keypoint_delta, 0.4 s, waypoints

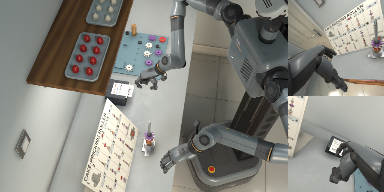R 27 1510 1062, -4 97 -23, -96 3 29, 24, tips 17 18 108, 26 74 109, 6 44 75, -13 41 67. L 150 1388 600, -1 100 0, 96 1 28, 96, tips 17 13 122, 29 -106 123, 6 -107 125, -18 -107 121. Base. Camera 2437, 1 83 56, 100 -1 0

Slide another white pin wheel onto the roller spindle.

R502520644490499492489500511t500500500i500500500m500500499r500500499 L500500500 B500500500
